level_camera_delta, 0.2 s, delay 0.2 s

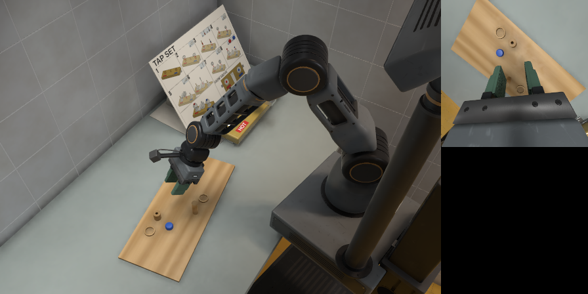R -131 967 694, -45 87 -22, -45 -1 89, 37. Base. Camera 1938, 0 76 65, 100 0 0

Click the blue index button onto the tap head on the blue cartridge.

R470541432500483500500
